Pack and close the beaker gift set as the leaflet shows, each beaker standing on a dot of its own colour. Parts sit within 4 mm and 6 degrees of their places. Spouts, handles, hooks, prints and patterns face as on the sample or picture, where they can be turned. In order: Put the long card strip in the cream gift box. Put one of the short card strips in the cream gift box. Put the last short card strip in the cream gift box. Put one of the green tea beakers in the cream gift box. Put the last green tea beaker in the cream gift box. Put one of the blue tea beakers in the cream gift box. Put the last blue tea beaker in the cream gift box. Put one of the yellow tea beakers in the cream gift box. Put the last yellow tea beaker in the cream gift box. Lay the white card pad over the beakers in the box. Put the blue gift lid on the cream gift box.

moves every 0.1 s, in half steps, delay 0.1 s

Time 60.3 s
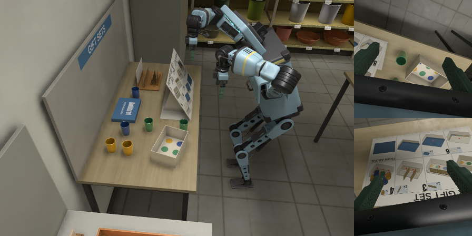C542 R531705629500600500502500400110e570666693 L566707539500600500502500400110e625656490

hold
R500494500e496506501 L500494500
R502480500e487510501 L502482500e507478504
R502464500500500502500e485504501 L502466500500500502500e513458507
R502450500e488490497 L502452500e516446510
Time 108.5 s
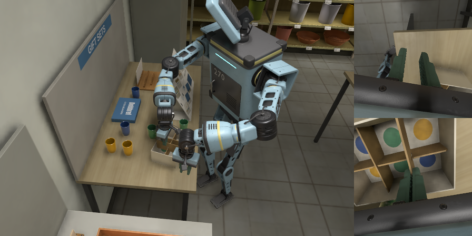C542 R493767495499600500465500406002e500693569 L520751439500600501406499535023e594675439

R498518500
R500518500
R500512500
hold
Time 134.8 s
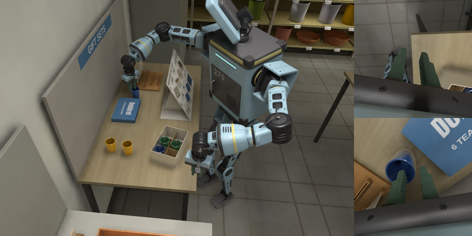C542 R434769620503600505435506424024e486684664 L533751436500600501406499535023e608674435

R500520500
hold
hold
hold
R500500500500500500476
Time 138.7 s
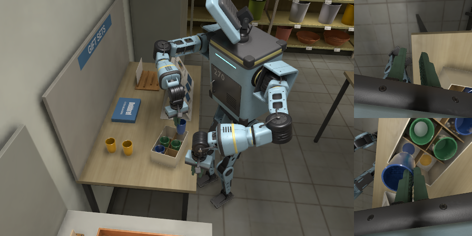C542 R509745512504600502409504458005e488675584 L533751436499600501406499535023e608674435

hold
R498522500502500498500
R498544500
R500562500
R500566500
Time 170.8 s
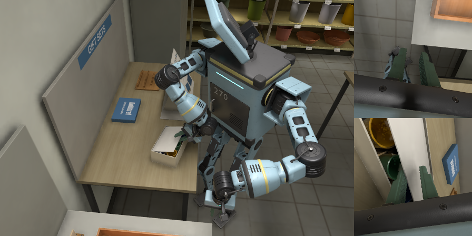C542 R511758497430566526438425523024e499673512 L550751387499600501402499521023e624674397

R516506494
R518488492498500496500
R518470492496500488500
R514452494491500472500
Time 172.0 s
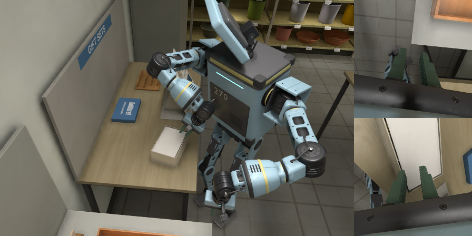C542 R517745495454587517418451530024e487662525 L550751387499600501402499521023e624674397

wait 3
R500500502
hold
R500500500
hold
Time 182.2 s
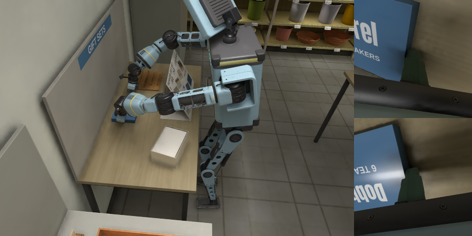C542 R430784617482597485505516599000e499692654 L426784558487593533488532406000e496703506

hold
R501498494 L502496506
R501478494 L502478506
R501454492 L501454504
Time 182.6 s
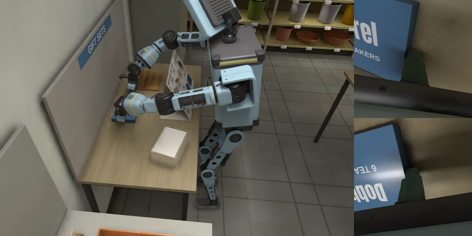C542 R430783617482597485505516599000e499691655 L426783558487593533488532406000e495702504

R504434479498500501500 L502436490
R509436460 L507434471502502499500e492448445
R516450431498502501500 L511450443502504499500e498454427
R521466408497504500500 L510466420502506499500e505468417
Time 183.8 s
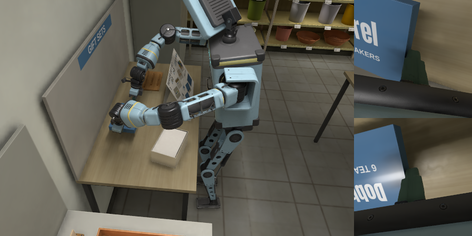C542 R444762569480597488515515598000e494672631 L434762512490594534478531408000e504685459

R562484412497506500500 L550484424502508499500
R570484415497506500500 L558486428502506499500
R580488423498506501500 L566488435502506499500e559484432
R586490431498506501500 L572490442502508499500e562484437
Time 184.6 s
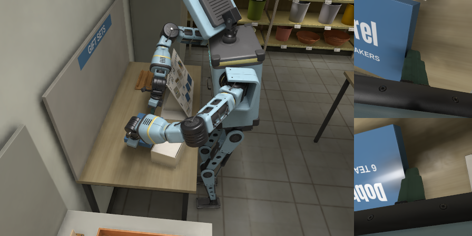C542 R477757541479597489525516596000e498662611 L462757485492594535468531410000e530680432

R602500461498506501500e506508469 L593500472502506499500
R601498463497506500500e507514467 L593500472502506499500
R598500462499506498500e503526469 L591500473502506499500
R594498463e503538469 L585500475502506499500
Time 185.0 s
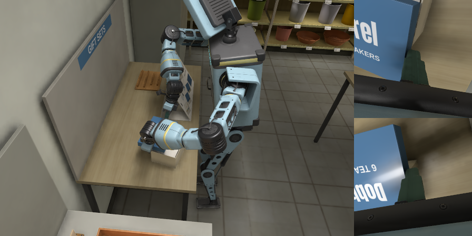C542 R499757533478597490529517594000e499664604 L481757478494594535465531412000e548680424

R576498470498504501500e501542476 L567500482502506499500
R552498479e502536486 L547498488
R527500489e499524493 L527502496
R508498494499500498500
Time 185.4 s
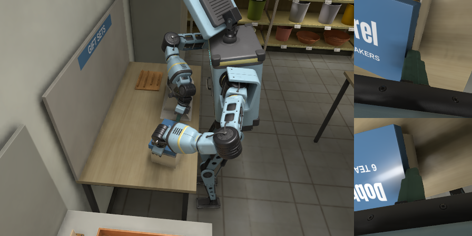C542 R511757529477597490531517594000e499671600 L491757475495594535463530412000e558681421

R500500497
L503498503
hold
R497502497499500498500 L503506503502502496500
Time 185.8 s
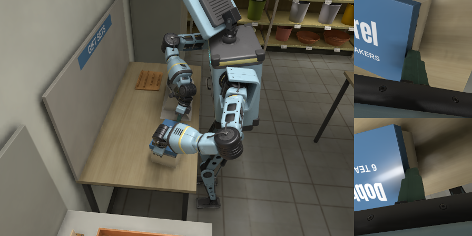C542 R511757529478597490531517594000e499672600 L491757475495594535463531412000e558681421

R493508495501500492500 L498518501502502490500
R492512496501500489500 L500524500503500488500
R496512498500500490500 L503522503504500489500
R502512499 L507518505
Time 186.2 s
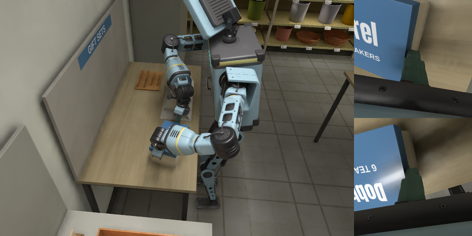C542 R510759529484598491532513594000e499675601 L491761474502593536464534413000e554682422

R504514499500500503500 L507514505501500502500
R502518499499500508500 L505510503499500508500
R502522499496498511500e502516493 L505510503499500511500
R500524497495500509500e499526498 L504514505499500508500
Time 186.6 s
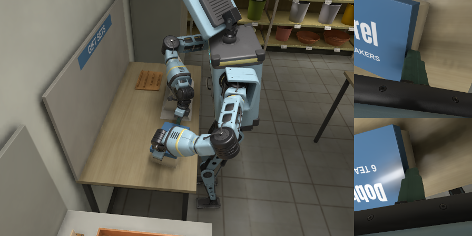C542 R511763529480598491532515594000e499677600 L492764474497593536463532413000e556682421

R500522497497500505500e500530500 L503518503499500506500
R497520497e500532503 L503520503
R497518497e501530504 L501518504
R499516498498500501500e500526503 L501516504
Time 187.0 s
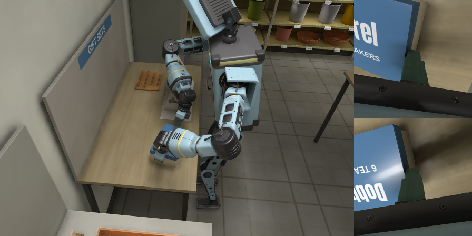C542 R511768529478597490531516594000e499683600 L492768474495594535462530412000e555683421

hold
R497502497
hold
hold
R502502509e498508510 L499502493
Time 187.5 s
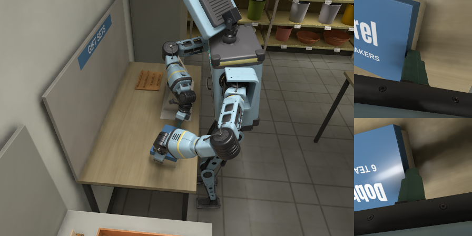C542 R511769529478597490531517593000e499685601 L491768474495594535462530412000e555683422

R505498519e495514522 L496498483
R506480523e491510530 L492480478
R506456521e491490527 L491456479
R508434519 L493434482
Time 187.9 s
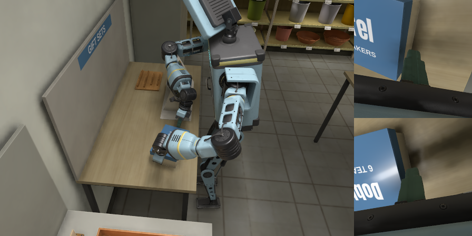C542 R512764533478597489531517593000e497685606 L490764470495593535462531413000e557682421

R507420518 L493420482
R507418518 L493418485
R505424516 L493424485
R503438513 L496438488
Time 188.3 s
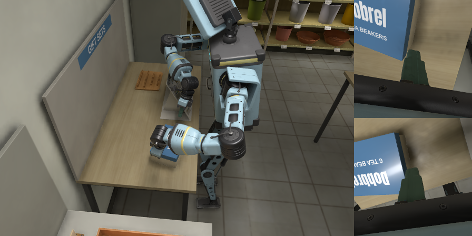C542 R514747537478597489531518593000e496676611 L489747467495594535462531413000e562680420

R502458509 L495458491
R501480504 L496478495
hold
R500500500 L500500500
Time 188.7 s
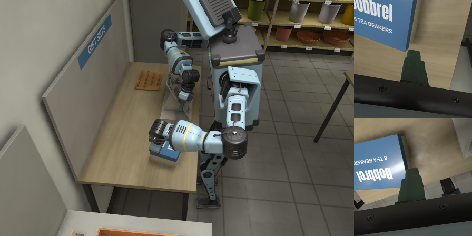C542 R514741538478597489531517593000e496673613 L488741465495594535462531413000e563680420

hold
R501498502502500499540 L502498499499500498540
R505488506504500492540 L498490491488500497540
R508476514507500484540 L495478481475500497540
R509468518509500480540 L495468478466502496540
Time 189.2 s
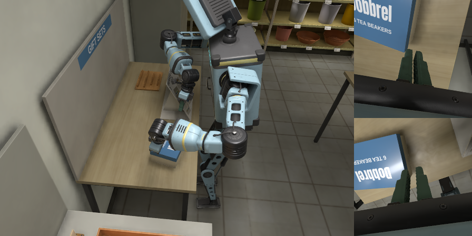C542 R515739539482598491532514594026e495672614 L488740464496596529463526411019e561679420

R511466520511500478540 L496466475465500495540
R511470517509500480540e500488510 L494470477468500495540
R508474514509500482540 L497474480472500494540
R506484508507500489533 L498484488482500497540
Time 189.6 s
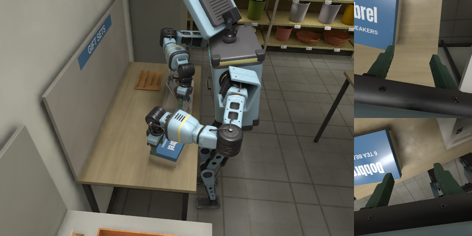C542 R517733543497600498533503594084e495670617 L487733459499600505463505407076e556677421

R503496503502500496500
hold
hold
hold
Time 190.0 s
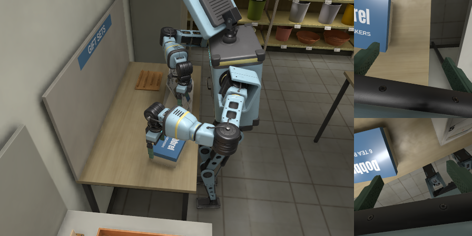C542 R517732543500600500533500594109e495670617 L487731458500600500463500407109e555676422

hold
hold
hold
hold
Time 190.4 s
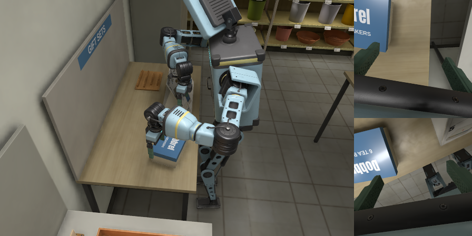C542 R517732543500600500533500594109e495670617 L487731458500600500463500407109e555676422

hold
hold
hold
hold
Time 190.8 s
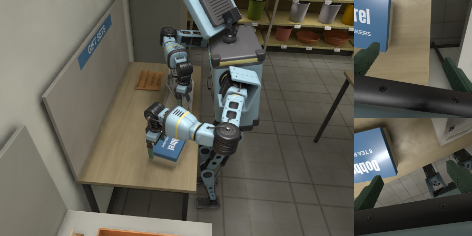C542 R517732543500600500533500594109e495670617 L487731458500600500463500407109e555676422

done
